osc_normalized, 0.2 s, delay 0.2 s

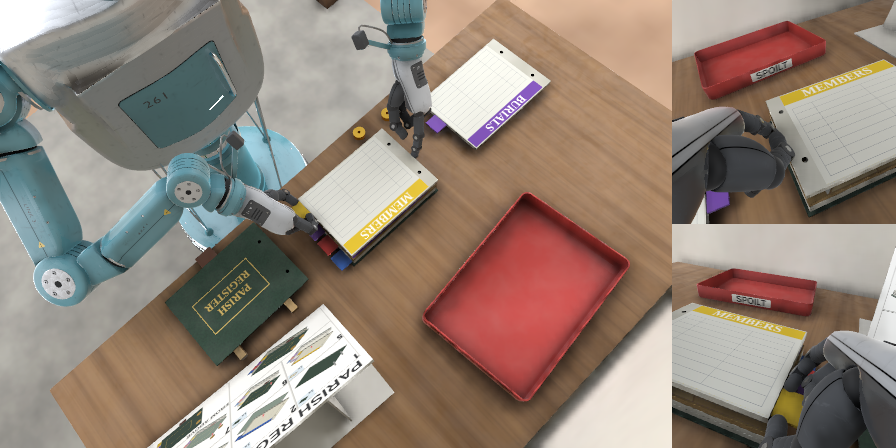R 453 51 862, -3 57 -82, 100 6 0, 15, tips 16 26 106, 17 67 107, 6 45 62. L 433 273 880, -11 -47 -87, -98 -9 17, 0, tips 33 -78 94, 23 -115 119, 5 -40 64. Base. Camera 806 -39 1711, -32 13 -94, 61 79 -10

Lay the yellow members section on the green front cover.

[0.001, -0.002, 0.002, 0.000, 0.000, 0.000, 0.99, 0.000, 0.000, 0.000, 0.000, 0.000, 0.000, 0.000, 0.000, 0.000, -0.001, 0.000, 0.002, 0.000, 0.000, 0.000, 1.00, 0.000, 0.000, 0.000, 0.013, 0.009, 0.004, 0.000, 0.000, 0.000, 0.000, 0.000, 0.000]
